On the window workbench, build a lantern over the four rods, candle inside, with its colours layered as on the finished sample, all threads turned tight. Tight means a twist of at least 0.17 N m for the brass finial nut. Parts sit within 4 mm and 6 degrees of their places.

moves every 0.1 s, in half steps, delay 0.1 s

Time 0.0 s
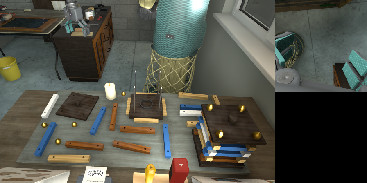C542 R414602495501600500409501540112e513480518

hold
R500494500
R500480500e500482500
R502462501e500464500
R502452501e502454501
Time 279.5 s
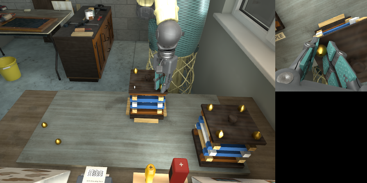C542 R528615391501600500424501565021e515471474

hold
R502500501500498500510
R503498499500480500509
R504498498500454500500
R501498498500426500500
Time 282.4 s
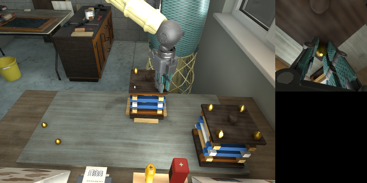C542 R528614391500600500591500541021e441515462

R506498501501596498500
R506498501500606500500e531460507
R504498500500608500500
R504498500501608498500
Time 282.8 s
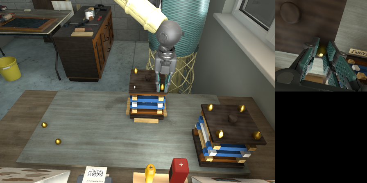C542 R528614391500600500598500479021e446508463

R506498501500606500500e542454508
R507498500500606500500
R504498500501608498500
R504498500501608498500
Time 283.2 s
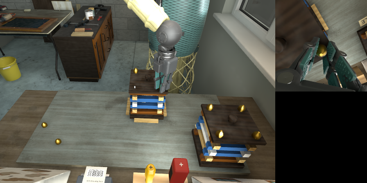C542 R528615391500600500554500416021e454498465

R506498499500608500500e562452511
R506498499500608500500
R506498499500608500500
R506498499500608500500
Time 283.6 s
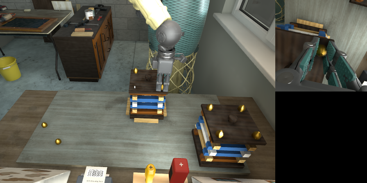C542 R528615391500600500478500402021e467488468

R506498499500608500500e576458510
R506498499500608500500
R504498498499608497500
R504498498498608499500
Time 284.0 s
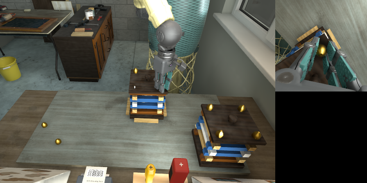C542 R528615391500600500415500447021e483479470

R504498498500604500500
R504498498500580500500
R504498498498552499500
R504498498498540499500
